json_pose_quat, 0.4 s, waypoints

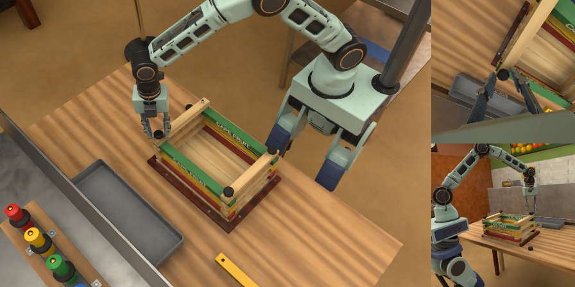R 527 -299 181, 1 0 -100, -72 70 0, 41. Base. Camera 940 347 1154, -42 -40 -81, -68 73 -1
{"arm": {"position": [0.527, -0.299, 0.181], "rotation": [0.003, -0.388, 0.922, -0.001], "gripper": 0.041}, "base": [0.000, 0.000, 0.000]}

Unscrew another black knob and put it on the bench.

{"arm": {"position": [0.527, -0.298, 0.180], "rotation": [0.003, -0.091, 0.996, 0.002], "gripper": 0.003}}
